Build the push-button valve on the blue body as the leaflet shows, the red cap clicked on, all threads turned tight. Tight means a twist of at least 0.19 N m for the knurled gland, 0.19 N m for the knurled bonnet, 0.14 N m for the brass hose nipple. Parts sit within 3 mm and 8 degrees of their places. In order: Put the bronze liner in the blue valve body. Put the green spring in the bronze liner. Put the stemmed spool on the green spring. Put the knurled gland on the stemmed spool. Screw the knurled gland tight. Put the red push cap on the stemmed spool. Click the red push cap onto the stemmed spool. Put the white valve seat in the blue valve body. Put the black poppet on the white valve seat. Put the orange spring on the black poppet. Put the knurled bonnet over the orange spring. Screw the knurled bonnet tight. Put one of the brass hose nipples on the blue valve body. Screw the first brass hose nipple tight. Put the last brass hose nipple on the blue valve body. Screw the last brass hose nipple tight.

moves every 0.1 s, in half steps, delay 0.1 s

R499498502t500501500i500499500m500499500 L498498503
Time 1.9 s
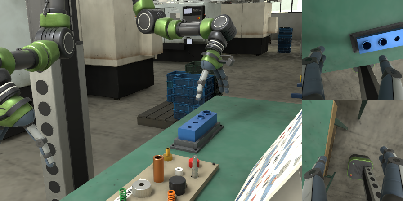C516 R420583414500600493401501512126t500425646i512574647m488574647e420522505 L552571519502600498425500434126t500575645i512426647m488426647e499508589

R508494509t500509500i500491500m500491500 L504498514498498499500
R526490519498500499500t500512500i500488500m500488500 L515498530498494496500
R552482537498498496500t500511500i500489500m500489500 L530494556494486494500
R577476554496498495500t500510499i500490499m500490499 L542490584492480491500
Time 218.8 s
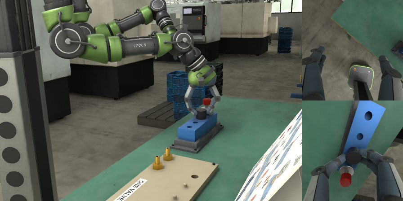C516 R539580496500600501401500514028t500478644i512522646m488523646e438518475 L529549586537593507509504401126t500575645i512426647m488426647e425519582

R497496499500538500500
R497496499499536498500
R497496499499530498500
R497496499499522498500
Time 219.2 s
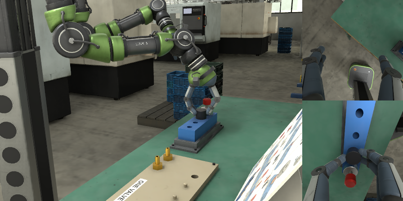C516 R539580496500600501406500535027t500478644i512522646m488523646e440518476 L529549586537593507509504401126t500575645i512426647m488426647e425519582

R497496499500516500500
R497496499500514500500
R497498499500512500500
R497498499500498500500
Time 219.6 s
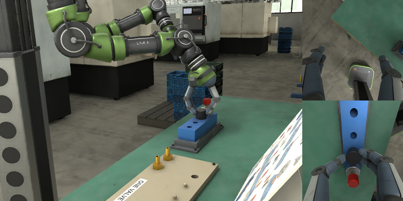C516 R539580496500600501410500544027t500478644i512521646m488523646e441517477 L529549586537593507509504401126t500575645i512426647m488426647e425519582

hold
hold
hold
hold
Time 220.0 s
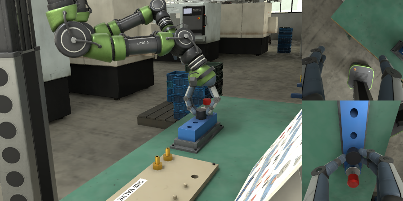C516 R539580496500600501409500542031t500476644i512523646m488524646e441517476 L529549586537593507509504401126t500575645i512426647m488426647e425519582

Rt500520492i500484495m500483494
Rt500506498i500495499m500495499
Rt500499500i500501500m500501500
Rt500498500i500502500m500502500
Rt500498500i500502500m500502500
hold
R498496501i500501500
R498484501
R498468501
R497456499
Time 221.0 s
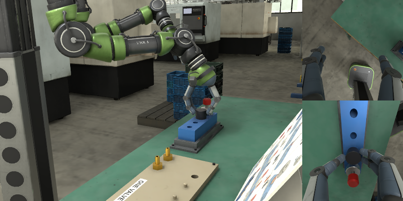C516 R539580496500600501409500542034t500474644i512525646m488526646e441517476 L529549586537593507509504401126t500575645i512426647m488426647e425519582

R497454499
R497468499t500499500i500501500m500501500
Rt500498501i500502500
hold
